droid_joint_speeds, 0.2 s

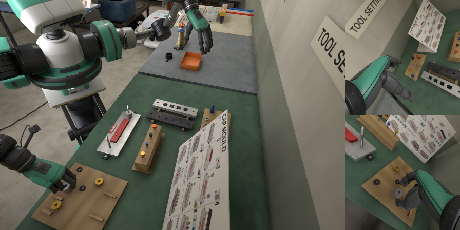R joints 119 65 -123 111 95 -38 -3, 508 -200 58, 0 0 -100, 71 70 0, 44, tips 15 17 124, 24 76 125, 7 77 126, -10 40 66, -21 39 59. L joints 21 87 34 103 90 -100 12, 400 461 350, 0 0 -100, -100 0 0, 96, tips 15 12 123, 21 -106 124, 4 -106 125, -13 -107 122, -28 -104 102. Torso joints 232. Base. Camera 968 -104 702, -56 46 -70, 60 80 4

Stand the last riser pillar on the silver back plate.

[-0.14, -0.05, -0.06, -0.05, -0.10, 0.17, 0.03, 0.54, 0.000, 0.000, 0.000, 0.000, 0.000, 0.000, 0.000, 0.000, 0.000, 0.000, 0.000, 0.000, 0.000, 0.000, 0.000, 0.00, -0.01, 0.00, 0.01, 0.00, -0.01, 0.00, 0.00, 0.000, 0.000, 0.000, 0.000, 0.000, 0.000, 0.000, 0.000, 0.000, 0.000, 0.000, 0.000, 0.000, 0.000, 0.000, 0.001, 0.000, 0.000, 0.00]
